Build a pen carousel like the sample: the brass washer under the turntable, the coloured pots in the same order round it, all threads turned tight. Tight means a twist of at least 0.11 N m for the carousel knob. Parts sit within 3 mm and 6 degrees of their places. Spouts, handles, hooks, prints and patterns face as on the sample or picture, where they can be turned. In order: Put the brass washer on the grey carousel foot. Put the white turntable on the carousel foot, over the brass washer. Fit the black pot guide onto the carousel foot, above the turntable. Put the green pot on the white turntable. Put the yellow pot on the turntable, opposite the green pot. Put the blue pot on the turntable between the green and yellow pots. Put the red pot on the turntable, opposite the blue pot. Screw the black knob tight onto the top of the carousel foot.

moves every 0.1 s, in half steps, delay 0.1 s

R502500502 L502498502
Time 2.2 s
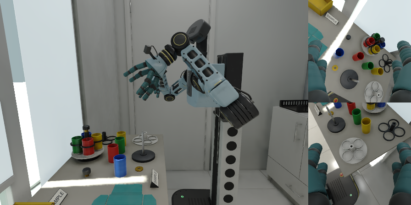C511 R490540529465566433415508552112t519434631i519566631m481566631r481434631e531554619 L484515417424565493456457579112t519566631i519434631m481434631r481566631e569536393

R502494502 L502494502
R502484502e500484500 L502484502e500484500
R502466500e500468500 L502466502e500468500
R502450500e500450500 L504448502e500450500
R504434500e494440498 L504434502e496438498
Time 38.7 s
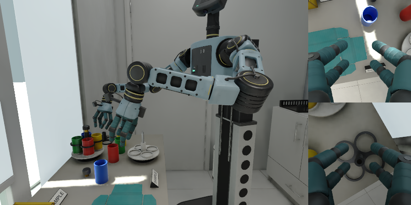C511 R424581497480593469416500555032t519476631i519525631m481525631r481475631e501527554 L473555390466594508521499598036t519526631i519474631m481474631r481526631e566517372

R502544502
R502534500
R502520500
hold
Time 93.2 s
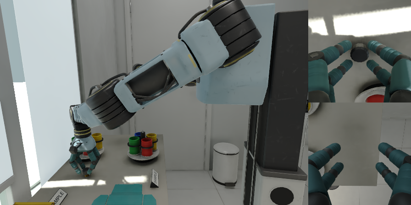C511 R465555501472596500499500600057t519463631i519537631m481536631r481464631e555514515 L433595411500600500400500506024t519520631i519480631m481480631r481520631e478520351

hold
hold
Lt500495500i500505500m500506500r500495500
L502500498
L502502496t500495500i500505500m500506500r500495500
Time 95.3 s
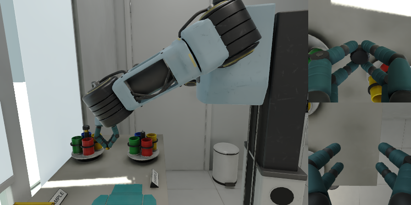C511 R465555501472596500499500600057t519463631i519537631m481536631r481464631e555514515 L454573425499600500403499475004t519510630i519490629m481491630r481510630e477518350

L614428573500452498500
L614428573500454498500
L612430571500454500500e518476574
L604448565500456500500e514466568
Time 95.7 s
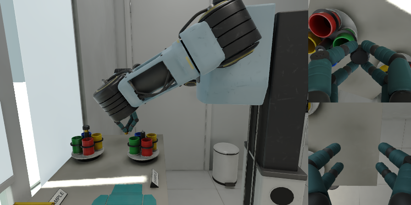C511 R465555501472596500499500600057t519463631i519537631m481536631r481464631e555514515 L472561437500600500413500450004t519510630i519490629m481491630r481510630e479518360

L591474556500460500500e514468560
L563506538500472498500
L537528521
L516528508
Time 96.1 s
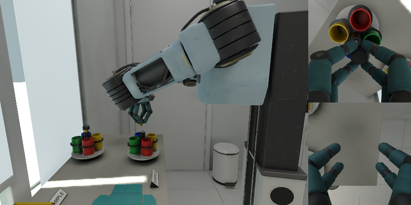C511 R465555501471596500499500600057t519463631i519537631m481536631r481464631e555514515 L485558447500600500425499434004t519510630i519490629m481491630r481510630e482513370

hold
hold
hold
hold
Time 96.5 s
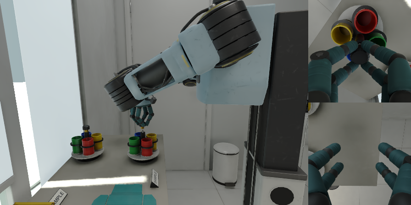C511 R465555501471596500499500600057t519463631i519537631m481536631r481464631e555514515 L486561447500600500426500433004t519510630i519490629m481491630r481510630e483514371

L502504496
L502508496
L502512496
L502512498
L502512498
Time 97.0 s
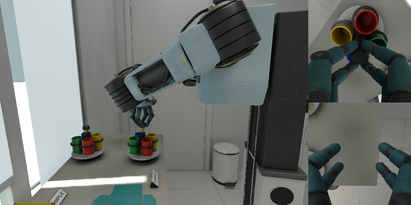C511 R465555501472596500499500600057t519463631i519537631m481536631r481464631e555514515 L487562447500600500426500433004t519510630i519490629m481491630r481510630e483515371

L502512498
hold
hold
hold
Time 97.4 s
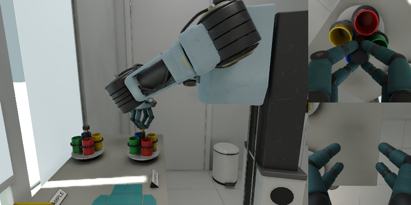C511 R465555501472596500499500600057t519463631i519537631m481536631r481464631e555514515 L487564447500600500426500433004t519510630i519490629m481491630r481510630e483516371

L502500498500510500500
L502500498500528500500
L502500498500566500500
L502500498502602500500
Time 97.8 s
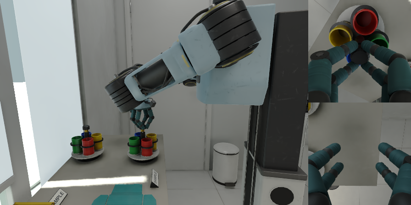C511 R465555501472596500499500600057t519463631i519537631m481536631r481464631e555514515 L487564447500600500421500439004t519510630i519490629m481492630r481510630e483515371

L502500498502630500500i501512495m501512495r501488495
L502500498502642500500
L502500498500646500500i501512495m501512495r501488495
L502500498500648502500i501512495m501512494r501488495
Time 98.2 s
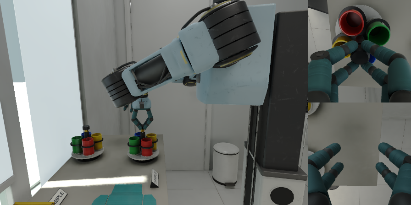C511 R465555501472596500499500600057t519463631i519537631m481536631r481464631e555514515 L487564447500600500400500504004t519510630i519490629m481492630r481510630e481512371

L502500498500648502500i501512495m501512494r501488495
L500500498502648500500i501512495m501512494r501488495
L500500498500648500500i501513494m501512494r501488495
L500500498500648500500i501513494m501512494r501488495e496486502
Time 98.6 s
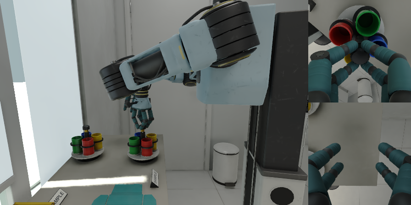C511 R465555501471596500499500600057t519463631i519537631m481536631r481464631e555514515 L487564447500600500435500576004t519509629i519490630m481492630r481509630e479508371

L502500498500648500500i501513494m501512494r501489495
L502500498500648500500i501513494m501512494r502489495
L502500500500648500500i502513494m502512494r502489495
L502500500502648500500i502513494m502512494r502489495
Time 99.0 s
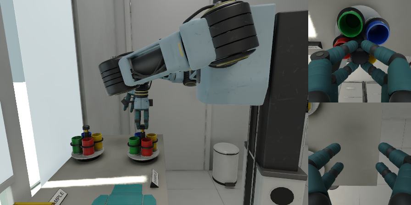C511 R465555501472596500499500600057t519463631i519537631m481536631r481464631e555514515 L487564447500600500511500599003t519509629i519490630m481492630r481509630e479505371

L502500500502648500500i502513494m502512494r502489495
L502500500502648500500i502513494m502513494r502489495
L502500500500648500500i502513494m502513494r502489495
L502500500500648500500i502513494m502513494r502489495
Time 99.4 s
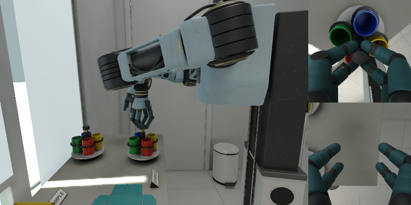C511 R465555501472596500499500600057t519463631i519537631m481536631r481464631e555514515 L487564447500600500580500560003t519509629i519490630m481491630r481509630e478502371

L502500500500650500500i502513494m502513494r502489495
L502500500500650500500i502513494m502513494r502489495
L502500500500648500500i502513494m502513494r502489495
L502500500500648500500i502513494m502513494r502489495
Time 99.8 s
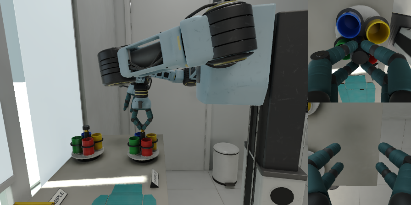C511 R465555501472596500499500600057t519463631i519537631m481536631r481464631e555514515 L486564447500600500598500481003t519509629i519490629m481491630r481509630e477499372

L504500498500648500500t498493497i502513494m502513494r502489495e500498500
L504500498500648500500i502513494m502512494r502488495
L504500498500648500500i502513494m502512494r502489495
L504500498500642500500i502513495m502512494r502489495
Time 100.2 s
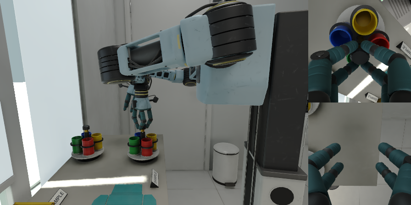C511 R465555501472596500499500600057t519463631i519537631m481536631r481464631e555514515 L486564447499600500553500415003t519509629i519490629m481492630r481509630e477498372

L502500498500604500500i502512495m502513494r502489495
R502498498 Li502512495m502513494r502489495
Li502512494m502512494r502488495
Li502512494m502512494r502488495
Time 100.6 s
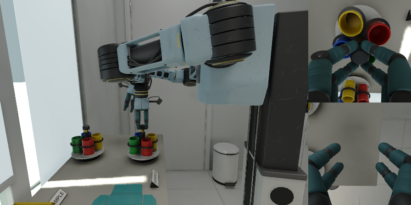C511 R465555501472596500499500600057t519463631i519537631m481536631r481464631e555514515 L486564447500600500502500400003t519509630i519490630m481492630r481509630e477497372

Li502512494m502512494r502488495
Li502512494m502512494r502488494
Lt499497499i501506498m501506498r501494498
L504502496500496500500t500499500i500500501m500500501r500500501
L504502496500490500500t500502500i500498500m500498500r500502500
L504502496500484500500t500504500i500496500m500496500r500504500
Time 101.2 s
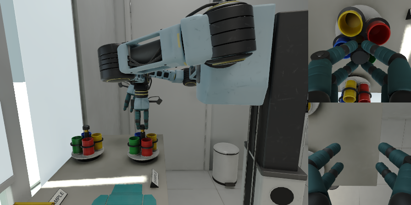C511 R464555501471596500499500600057t519463631i519537631m481536631r481464631e555514515 L486564447499600500501500400005t519510630i519489630m481490631r481510630e477497372

L504502496500458500500t499508500i500492500m500491500r500509500
L504502496500420500500t499510501i500490501m500488500r500511501
L502500496500384500500i500489501m500488500r500511501
L500498498500362500500t500503501i500495501m500494501r500506501
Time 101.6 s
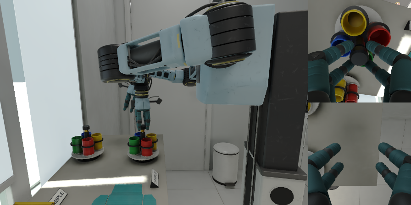C511 R465555501472596500499500600057t519463631i519537631m481536631r481464631e555514515 L487565447500600500528500404021t518519630i519482630m481482630r481518631e477497372

L500498498500354500500i500499500m500499500r500501500
L500498498502350500500i500501500r500499500
L502500498502350500500m500502500e502516496
L502500496500350500500
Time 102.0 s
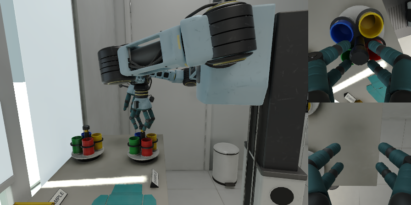C511 R464555501472596500499500600057t519463631i519537631m481536631r481464631e555514515 L487565447500600500589500454026t519520631i519479631m481478631r481521631e477498372

L502500496500350500500
L502498498500350500500
L502498498500350500500
L500498498500350500500
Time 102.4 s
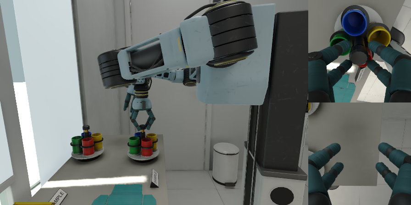C511 R465555501471596500499500600057t519463631i519537631m481536631r481464631e555514515 L487565447500600500594500535025t519520631i519479631m481479631r481521631e478501371

L500498496500350500500e504520496
L502500496500350500500
L502500496500352500500
L502500498500352500500
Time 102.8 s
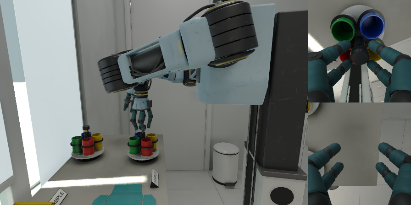C511 R465555501472596500499500600057t519463631i519537631m481536631r481464631e555514515 L487565447500600500537500593025t519520631i519479631m481479631r481521631e478504371

L502500498500350500500
L502498498498350500500
L502498498498350500500
L502498498498350500500e512524502
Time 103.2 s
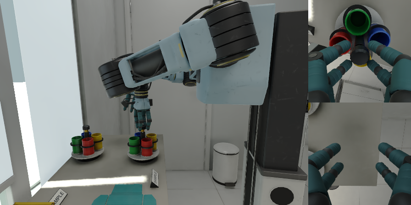C511 R465555501472596500499500600057t519463631i519537631m481536631r481464631e555514515 L487565447500600500457500590025t519520631i519479631m481479631r481521631e479506370

L502498498500350502500
L502500496500350500500
L502500498500350500500
L500500498500350500500
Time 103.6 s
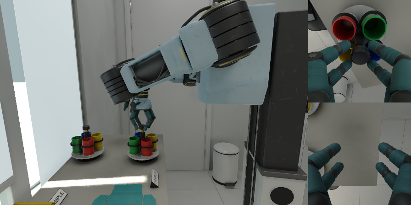C511 R465555501472596500499500600057t519463631i519537631m481536631r481464631e555514515 L487565447500600500404500529025t519520631i519479631m481479631r481521631e480510371

L502500498500350500500
L502498496500352500500
L502498498500352500500
L502498496500352500500e518530504
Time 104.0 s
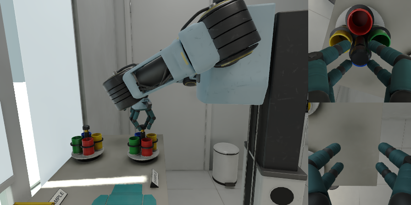C511 R465555501472596500499500600057t519463631i519537631m481536631r481464631e555514515 L487565447500600500414500449025t519520631i519479631m481479631r481521631e482514370

L502500498500374500500
L502500496500418500500
hold
hold
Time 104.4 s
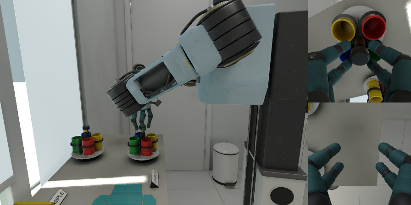C511 R465555501471596500499500600057t519463631i519537631m481536631r481464631e555514515 L487565447500600500462500408025t519520631i519479631m481479631r481521631e484518371

hold
hold
L500498498500502500500t500495500i500504500m500504500r500496500
L500498498500506500500
L502498498500508500500t500495500i500504500m500504500r500496500
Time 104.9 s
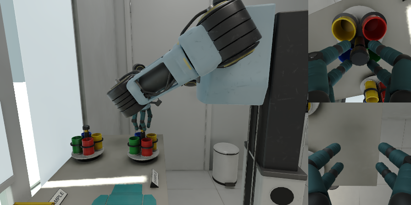C511 R465555501471596500499500600057t519463631i519537631m481536631r481464631e555514515 L487565447500600500464500407024t519520631i519479631m481480631r481520631e485518371

L502500498500508500500t500495500i500504500m500504500r500496500
L502500498500512500500t500495500i500504500m500504500r500496500
L502500498500520500500t500495500i500504500m500504500r500496500
L502498498500558500500t500497500i500504500m500504500r500495500
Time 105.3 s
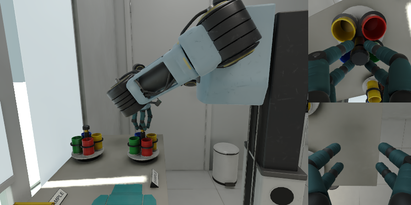C511 R465555501471596500499500600057t519463631i519537631m481536631r481464631e555514515 L487565447500600500460500408012t519513631i519484631m481485631r481516631e484518371

L502498498500598500500t500500499i500504500m500499500r500501500
L502498498500628500500t500497499i500503499m500503499r500496499
L502498498502642500500t500493497i500508497m500509496r500490496
L500498496502648500500t500489496i500513494m500515494r500484493
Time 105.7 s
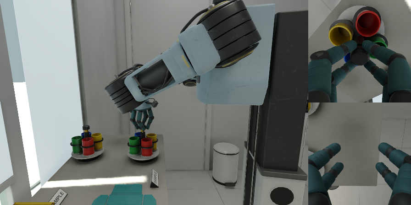C511 R464555501472596500499500600057t519463631i519537631m481536631r481464631e555514515 L487565447500600500425500433007t519511631i519488631m481487631r481515631e483515371

L502498498500650500500i500513494m500515494r500485493
L502498498500650500500t499490496m500514494r500485493
L502498498500650500500t499491496r500486494
L502498498500650500500e494482502
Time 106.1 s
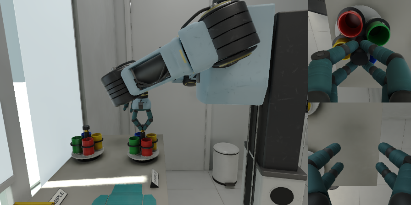C511 R464555501472596500499500600057t519463631i519537631m481536631r481464631e555514515 L487565447500600500400500509001t519508630i519490630m481490630r481511630e481511371

L502498498502650500500
L502498498502650500500
L502498498502650500500
L502498498500650500500
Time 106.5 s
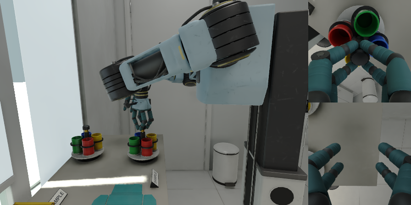C511 R464555501472596500499500600057t519463631i519537631m481536631r481464631e555514515 L486565447500600500440500580001t519507630i519490630m481490630r481511630e479508371

L502498498500650500500
L504498498500650500500
L504498496502650500500
L504498496502650500500
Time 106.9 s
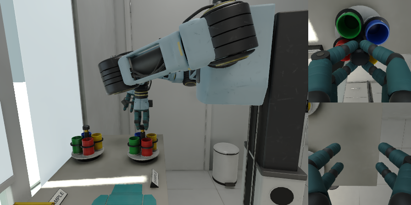C511 R464555501472596500499500600057t519463631i519537631m481536631r481464631e555514515 L486565447500600500519500598001t519507630i519490630m481490630r481511630e478504371

L504498496500650500500
L504498496500650500500
L502498496500648500500
L502498496500648500500
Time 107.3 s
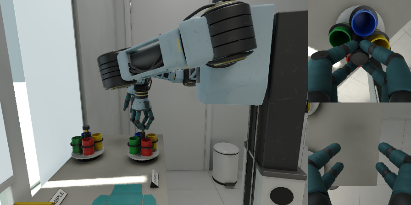C511 R464555501472596500499500600057t519463631i519537631m481536631r481464631e555514515 L487565447500600500585500552001t519507630i519490630m481490630r481510630e478501371

L502498496500650500500e500494502
L502498496500650500500
L502498496500650500500
L502498496500650500500
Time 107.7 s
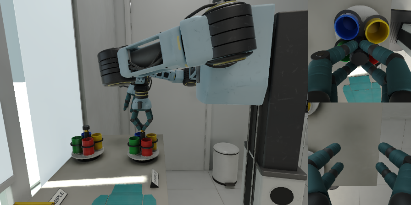C511 R464555501472596500499500600057t519463631i519537631m481536631r481464631e555514515 L487565447500600500596500472001t519507630i519490630m481490630r481510630e477499372

L502498496500650500500
L502498496500650500500
L502498496500642500500
L502498498500604500500
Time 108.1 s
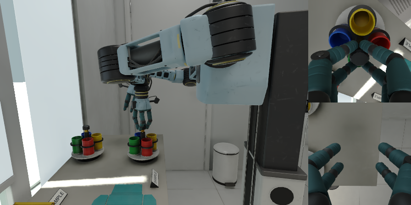C511 R465555501472596500499500600057t519463631i519537631m481536631r481464631e555514515 L487565447500600500544500410001t519507630i519490630m481490630r481510630e477498372

hold
hold
Lt499495498i500508497m500509497r500492497
L502498496500502500500
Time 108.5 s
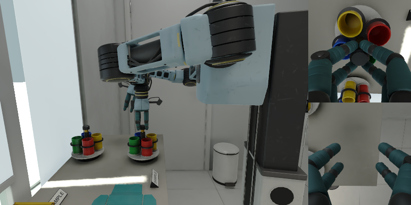C511 R464555501471596500499500600057t519463631i519537631m481536631r481464631e555514515 L487565447500600500501500400001t519507630i519490630m481490630r481511630e477497372

hold
Li500508497m500509496
L502498496500498500500t499497498i500506497m500507497r500493497
L502496498500496500500t499503500i500500499m500500499r500500499
L502494498500490500500t499510501i500492501m500493501r500507501
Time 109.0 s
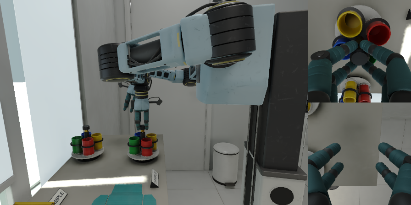C511 R464555501472596500499500600057t519463631i519537631m481536631r481464631e555514515 L487565447500600500501500400002t519508630i519490630m481489630r481511630e477497372

L502494498500484500500t499512501i500490501m500491501r500509501
L502496496500458500500t499512501i500489502m500490501r500510501
L502498496500420500500t500506500i500494501r500506500
L502500496500384500500t500502500i500498500m500497500r500502500
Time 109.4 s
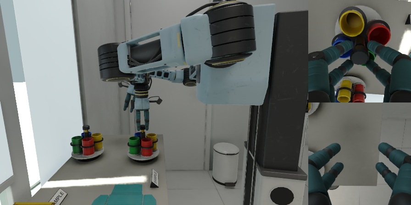C511 R465555501471596500499500600057t519463631i519537631m481536631r481464631e555514515 L487565447500600500514500401024t518521631i519480631m481480631r481520631e477497372

L500500498500362500500t500499500e504516502
L500500498500354500500m500501500
L500498498500350500500
L502498496500350500500
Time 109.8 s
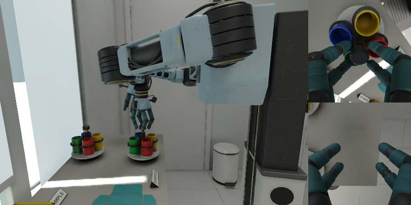C511 R464555501472596500499500600057t519463631i519537631m481536631r481464631e555514515 L487565447500600500577500437025t518521631i519479631m481479631r481521631e477498372

L502498496500350500500
L502498498500350502500
L502498498500350502500
L502500498500350500500
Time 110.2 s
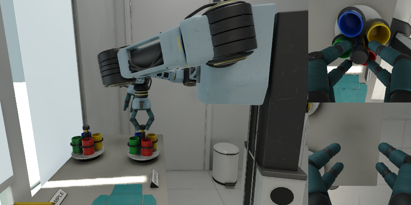C511 R465555501472596500499500600057t519463631i519537631m481536631r481464631e555514515 L487565447500600500599500515025t518520631i519479631m481480631r481521631e477500372

L502500498500352500500e504518498
L502500496500352500500
L502498498500350502500
L502498498500350502500
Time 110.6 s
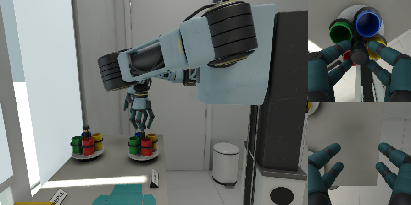C511 R465555501472596500499500600057t519463631i519537631m481536631r481464631e555514515 L487565447500600500556500583025t518520631i519479631m481480631r481521631e478502371

L502498498500350502500
L502498498500350500500
L502500496500350500500e508524498
L502500496500350500500
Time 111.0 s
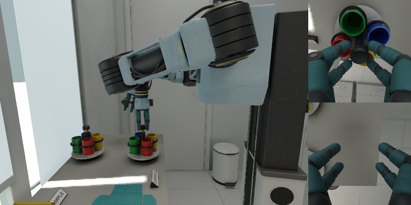C511 R465555501471596500499500600057t519463631i519537631m481536631r481464631e555514515 L487565447500600500476500597025t518520631i519479631m481480631r481521631e478505371

L500500498500350500500
L502500498500352500500
L502498498500352500500
L502498498500350500500
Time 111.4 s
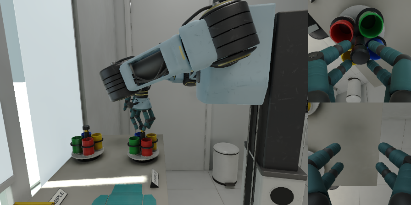C511 R465555501472596500499500600057t519463631i519537631m481536631r481464631e555514515 L487565447500600500412500548025t518520631i519479631m481480631r481521631e480508371

L502498498500350500500
L502500496500350500500e514528502
L502500496500350500500
L502500496500350500500
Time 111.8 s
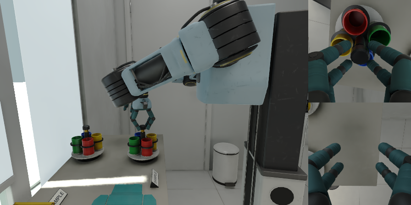C511 R465555501472596500499500600057t519463631i519537631m481536631r481464631e555514515 L487565447500600500405500467025t518520631i519479631m481480631r481521631e481512370

L500498498500350500500
L500498498500376500500
L500500498500420500500
hold
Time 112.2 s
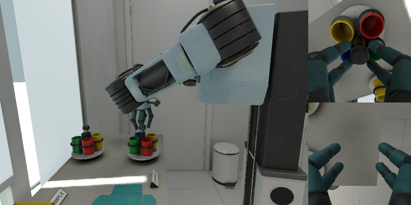C511 R465555501472596500499500600057t519463631i519537631m481536631r481464631e555514515 L487565447500600500455500411025t518520631i519479631m481480631r481521631e483516371

hold
hold
hold
L502498496500502500500t500495500i500505500m500506500r500495500
L502498496500504500500
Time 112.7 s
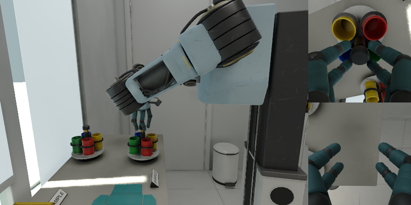C511 R465555501472596500499500600057t519463631i519537631m481536631r481464631e555514515 L487565447500600500464500407025t518520631i519479631m481480631r481521631e484517371

L502498496500506500500t500495500m500506500r500495500
L502498498500508500500t500495500i500505500m500506500r500495500
L502498498500512500500t500495500i500504500m500505500r500495500
L502498498500522500500t500495500i500504500m500501499r500495500
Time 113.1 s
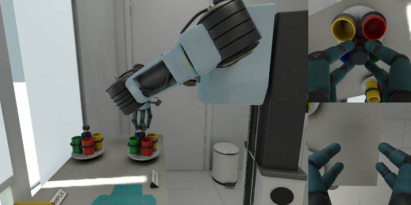C511 R465555501472596500499500600057t519463631i519537631m481536631r481464631e555514515 L487565447500600500462500408014t518515631i519484631m481485632r481516631e484517371

L502500498500558500500t500499499i500501499m500504498r500498499
L502500498500598500500t500496498i500505498m500508497r500493497
L502500498500628500500t500494497i500510496m500513495r500489495
L502498496500642500500t500493497i500511496m500514495r500487495
